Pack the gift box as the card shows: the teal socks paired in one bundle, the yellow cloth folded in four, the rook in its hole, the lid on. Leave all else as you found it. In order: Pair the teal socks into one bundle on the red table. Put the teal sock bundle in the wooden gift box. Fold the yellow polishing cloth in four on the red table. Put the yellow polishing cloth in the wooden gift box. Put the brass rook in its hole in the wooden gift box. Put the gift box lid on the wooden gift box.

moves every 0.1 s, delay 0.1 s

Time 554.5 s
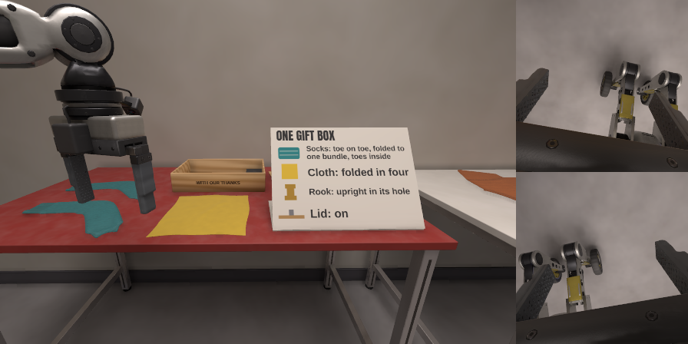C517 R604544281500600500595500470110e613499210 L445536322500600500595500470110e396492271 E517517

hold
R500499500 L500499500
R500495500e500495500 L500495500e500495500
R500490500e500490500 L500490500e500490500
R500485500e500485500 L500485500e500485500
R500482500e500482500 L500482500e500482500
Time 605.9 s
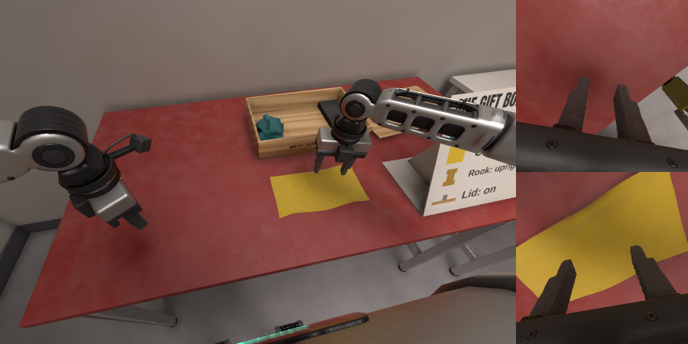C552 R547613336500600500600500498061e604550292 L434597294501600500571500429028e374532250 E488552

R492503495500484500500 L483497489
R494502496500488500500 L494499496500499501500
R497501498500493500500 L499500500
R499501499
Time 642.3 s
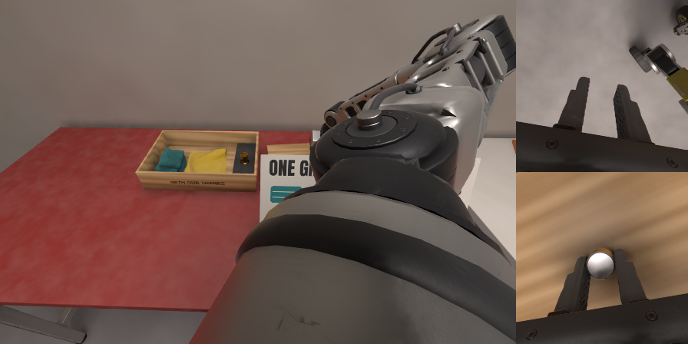C544 R558625395503596527599500488027e575523331 L407599213500600500599500513028e406534142 E438544

hold
hold
R499486500
R499471499
R497457498
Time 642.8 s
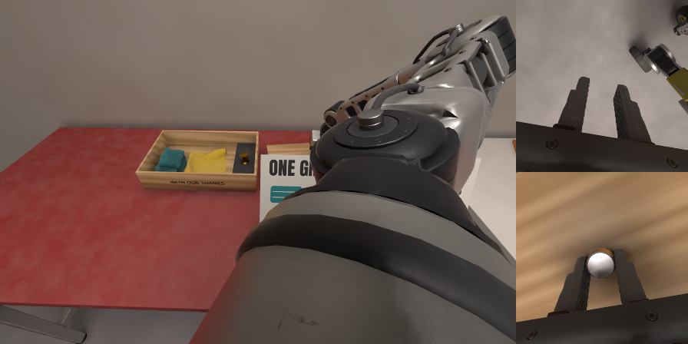C544 R557621394503596527599500488027e577521328 L407599213500600499599500513028e406533141 E438544

R492450494
R484450493
R476457493
R463474496e497498503
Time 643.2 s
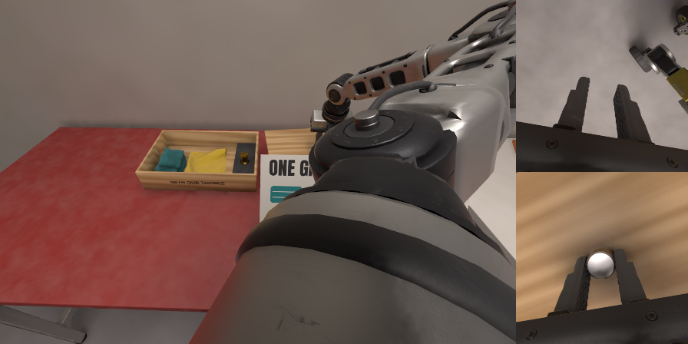C544 R552602392504596527599500488027e581514322 L407599213500600499599500513028e406534142 E438544

R453489498501501500500e490508515
R447497499500502501500
R447498499500502501500
R448498498
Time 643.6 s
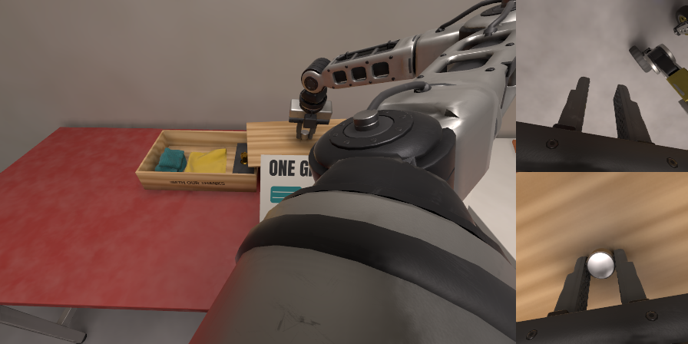C544 R532598391504596526599500485027e575518330 L407599213500600499599500513028e406534142 E438544

R447498498501500501500
R447498499500501501500
R448498499500501501500
R448498499501501501500
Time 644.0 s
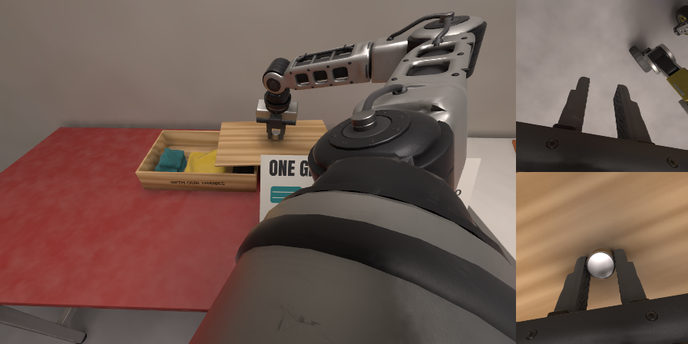C544 R509598391505596526598500483027e563526341 L407599213500600499599500513028e406534142 E438544

R448497498501501501500
R448497499500501501500
R448498499500501501500
R448499499500501500500
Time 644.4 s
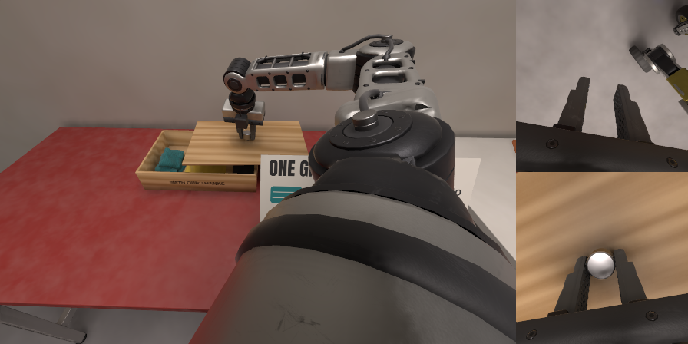C544 R486597391505596527598500481027e547535349 L407599213500600499599500513028e406534142 E438544

R448499499501501500500
R448498499501501501500e451512507
R451499498500501501500e454509503
R463503498e463506501
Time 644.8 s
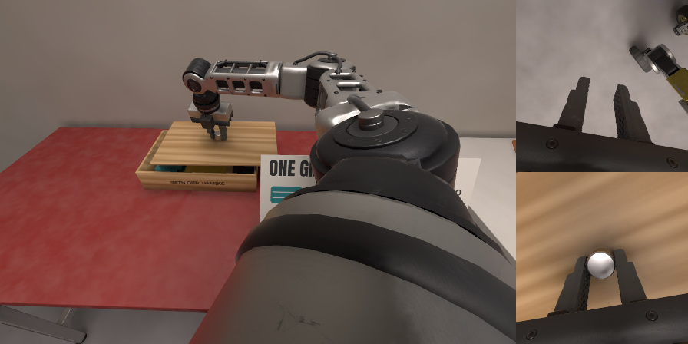C544 R464598391506596527598500478027e526541352 L407599213500600499599500513028e406533142 E438544

R477507499
R490504500501500500500
hold
R500499499
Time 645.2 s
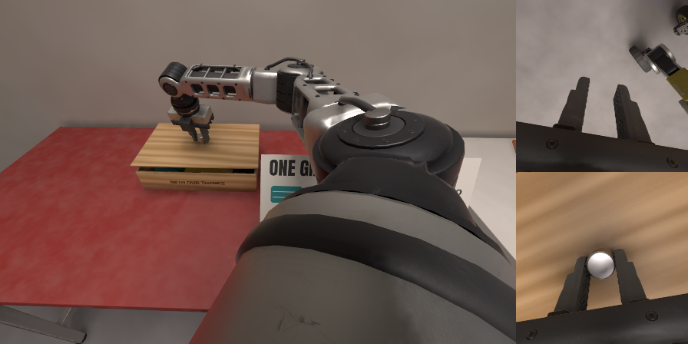C544 R455600391506596527598500478027e519542351 L407599213500600499599500513028e406533142 E438544

hold
hold
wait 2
R501497499
R501497500500501500500
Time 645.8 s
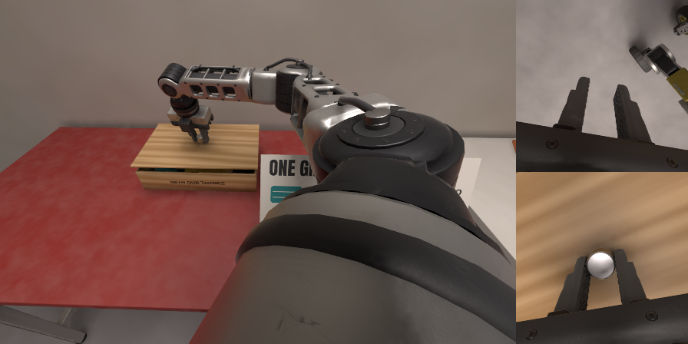C544 R455600391506596527598500478027e519542352 L407599213500600500599500513028e406534142 E438544

hold
hold
hold
R499501500498500498500
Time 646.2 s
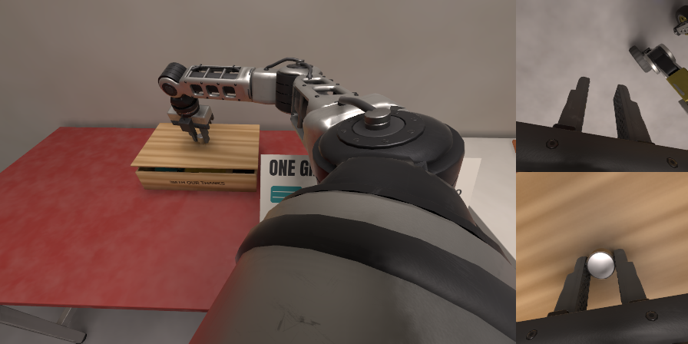C544 R455600391506596526597500477027e519542352 L407599213500600499599500513028e406534142 E438544

R499504500495500496500
R499506501
R498505501
R498502502500500500500
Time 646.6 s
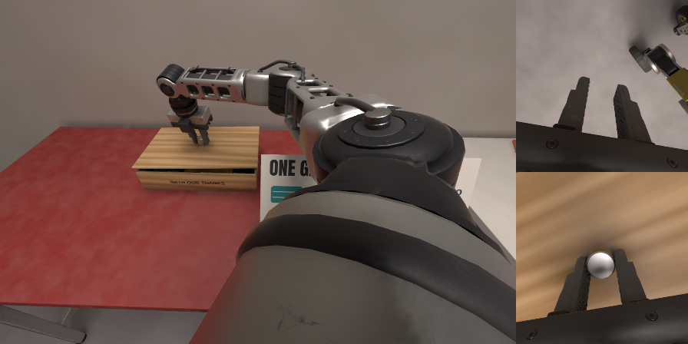C544 R455603391510597522597496477027e515543351 L407599213500600499599500513028e406534142 E438544

R496500503
R496500503501500501500
R497501502502500501500
R499504501503499502500
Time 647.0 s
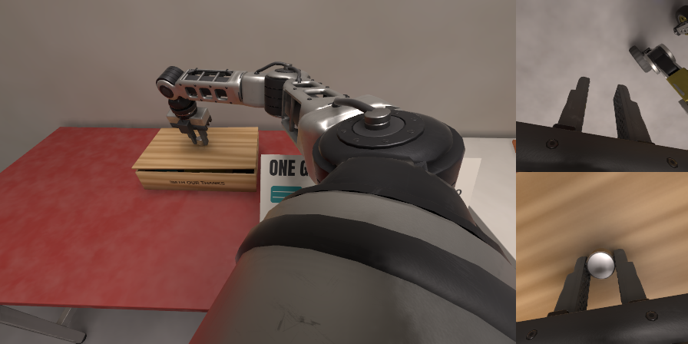C544 R453604393509597523597496477027e514544351 L407599213500600500599500513028e406534142 E438544

R499506500504499503500
R501506498
R501504497501500501500
hold
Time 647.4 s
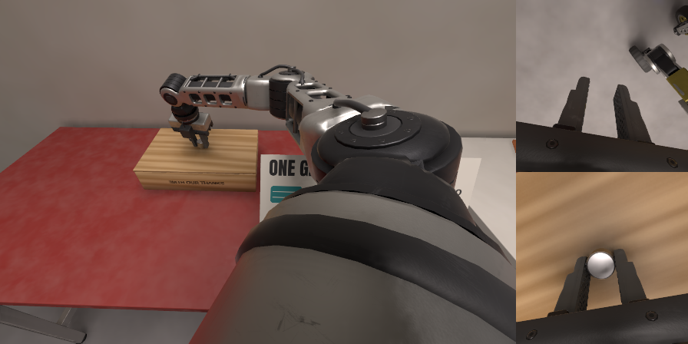C544 R453607392506596527597500477027e516545351 L407599213500600500599500513028e406534142 E438544

hold
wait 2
R501500499500500500528
hold
hold
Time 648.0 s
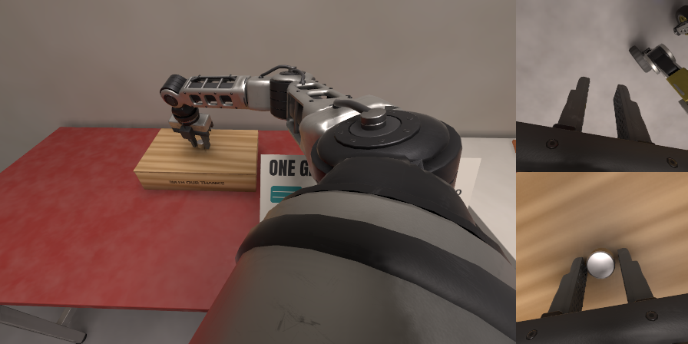C544 R453607392506596527597500477055e517545351 L407599213500600500599500513028e406534142 E438544

hold
R500499500
R499487496
R496474490
R490469479
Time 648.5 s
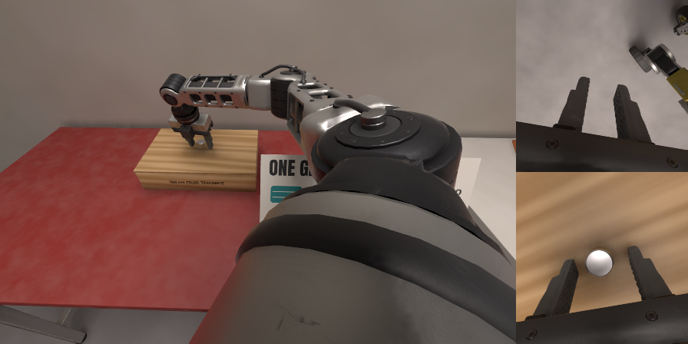C544 R453603391506596527597500477055e517543351 L407599213500600500599500513028e406534142 E438544

R484469469
R479474462
R477478459e481493499
R476481458
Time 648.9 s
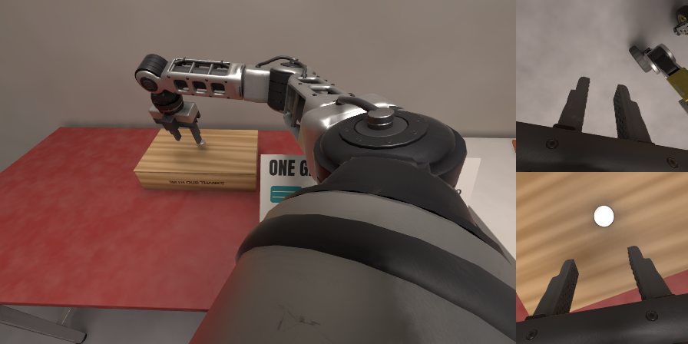C544 R446591377506596527597500477055e512540351 L407599213500600500599500513028e406534142 E438544

R477481460
R480484467
R485488475
R492495486
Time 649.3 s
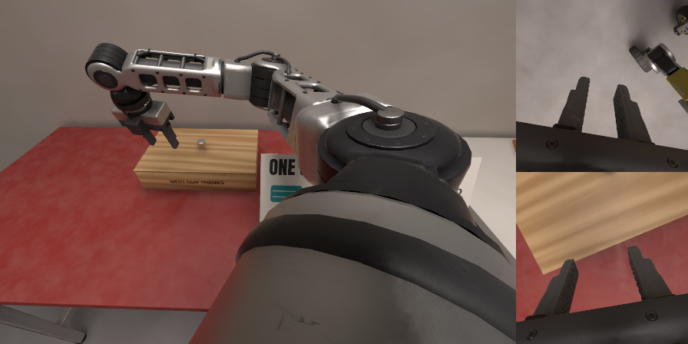C544 R436583361506596527597500477055e504539350 L407599213500600500599500513028e406533142 E438544

hold
hold
hold
hold
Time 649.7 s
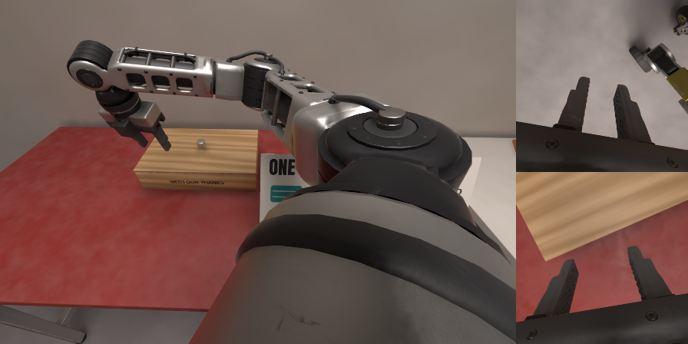C544 R435582359506596527597500477055e503539349 L407599213500600500599500513028e406533142 E438544

hold
hold
hold
hold
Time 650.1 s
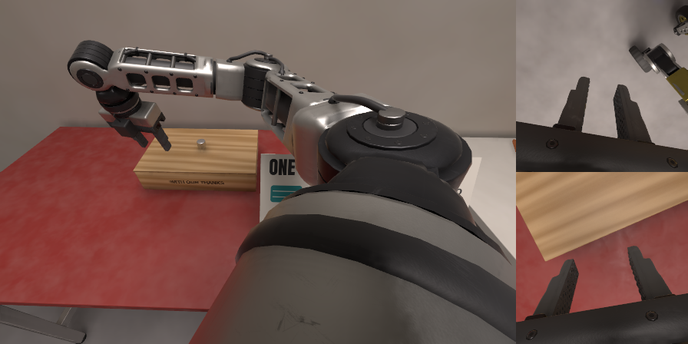C544 R435582359506596527597500477055e503539349 L407599213500600500599500513028e406533142 E438544

hold
hold
hold
hold
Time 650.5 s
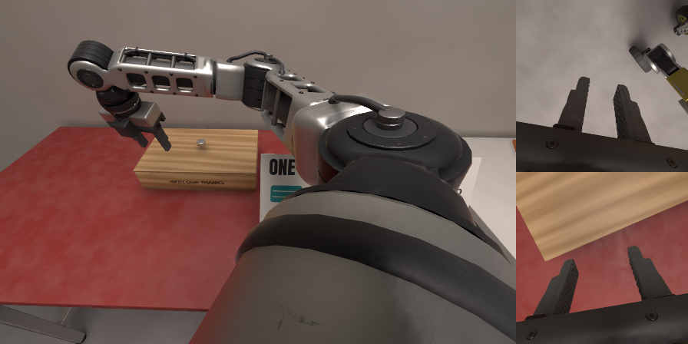C544 R435582359506596527597500477055e503539349 L407599213500600500599500513028e406533142 E438544

done
